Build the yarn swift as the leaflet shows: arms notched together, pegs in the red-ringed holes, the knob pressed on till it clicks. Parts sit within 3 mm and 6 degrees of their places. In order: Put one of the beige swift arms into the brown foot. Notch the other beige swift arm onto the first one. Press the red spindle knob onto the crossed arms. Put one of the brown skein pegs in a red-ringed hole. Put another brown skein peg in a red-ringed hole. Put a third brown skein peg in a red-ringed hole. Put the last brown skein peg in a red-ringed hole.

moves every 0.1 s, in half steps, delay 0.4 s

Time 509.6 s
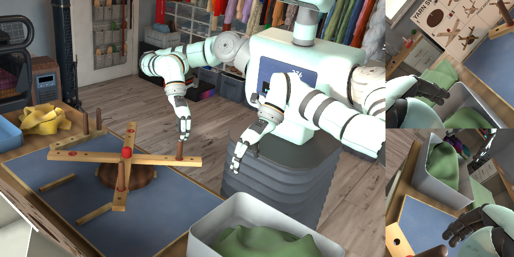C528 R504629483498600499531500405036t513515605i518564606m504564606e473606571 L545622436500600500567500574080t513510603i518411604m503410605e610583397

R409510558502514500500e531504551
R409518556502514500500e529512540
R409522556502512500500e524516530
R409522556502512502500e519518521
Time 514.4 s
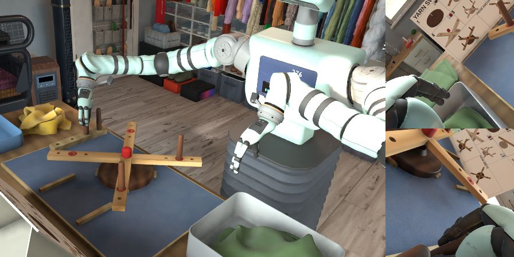C528 R422653530500600500496500400011t514528605i519551606m503551606e484614588 L545622436500600500567500574080t513510603i518411604m503410605e610583397

R502478500
R502458500
R504436499
R505424491500502500500
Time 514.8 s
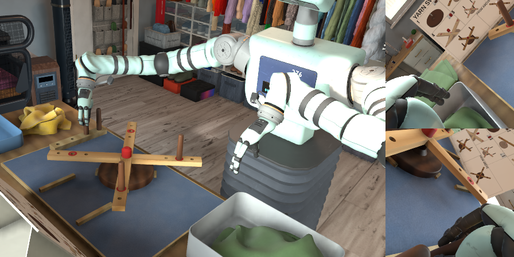C528 R422653530500600500496500400010t513528605i518550605m503550606e484614588 L545622436500600500567500574080t513510603i518411604m503410605e610583397

R506430460500506500500
R504446430500508500500
R504464412500512500500
R508476404500516500500
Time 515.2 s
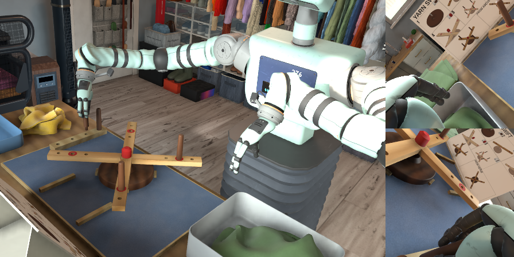C528 R422643530500600500496500400010t513528605i518550605m503550606e482610589 L545622436500600500567500574080t513510603i518411604m503410605e610583397

R508484402498516500500
R508490402498514502500
R508492402498516502500
R508494404498518502500
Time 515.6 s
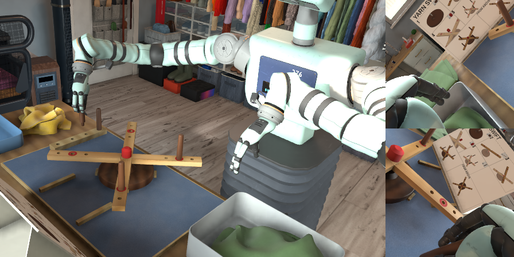C528 R422634514500600501489501401010t513528605i518550605m503550606e477604585 L545622436500600500567500574080t513510603i518411604m503410605e610583397

R509498410500514502500
R509504422500510502500
R505510448
R504516470498502500500
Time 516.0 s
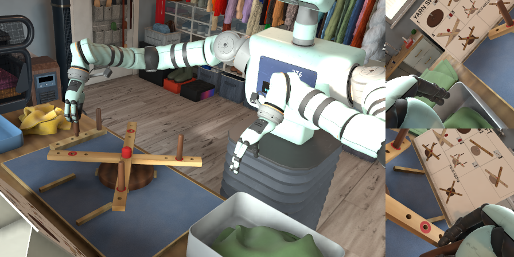C528 R424632493501600501476501403010t513528605i518550605m503550606e472604572 L545622436500600500567500574080t513510603i518411604m503410605e610583397

R504510488
hold
hold
R504502501e503512494
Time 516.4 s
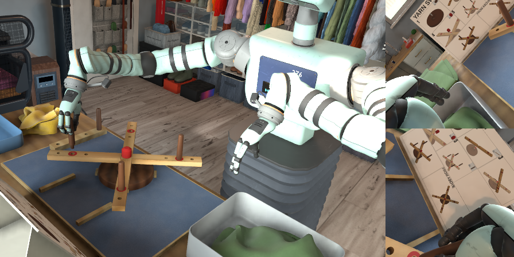C528 R425634479500600501470501404010t513528605i518550605m503550606e470606560 L545622436500600500567500574080t513510603i518411604m503410605e610583397

R504510501
R502512500
R502508500
hold
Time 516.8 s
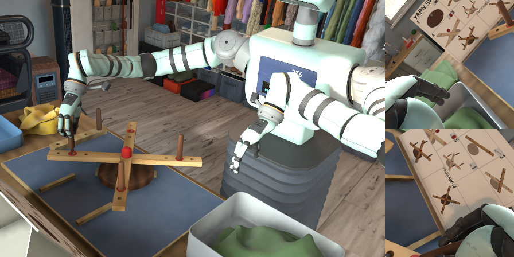C528 R425636478501600501470501405010t513528605i518550605m503550606e470607559 L545622436500600500567500574080t513510603i518411604m503410605e610582397

R504498501
hold
hold
R504502499504500503500
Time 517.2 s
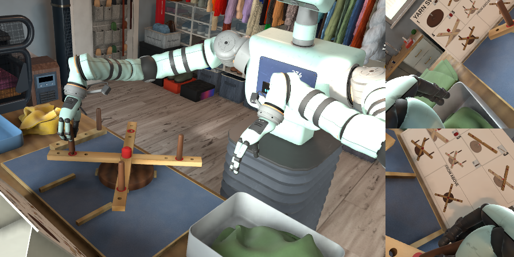C528 R425639478501600501470501405010t513528605i518550605m503550606e471609558 L545622436500600500567500574080t513510603i518411604m503410605e609583397

R505508497507500505500
R505508497506500503500
R504506499
R502502500
hold
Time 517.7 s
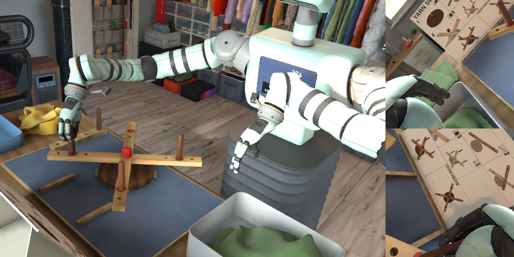C528 R425639478500600502470502405010t513528605i518550605m503550606e471610558 L545622436500600500567500574080t513510603i518411604m503410605e609583397

hold
Rt499501500i500501501m501500500
Ri500501500m501500500
Rt500499500m500501500
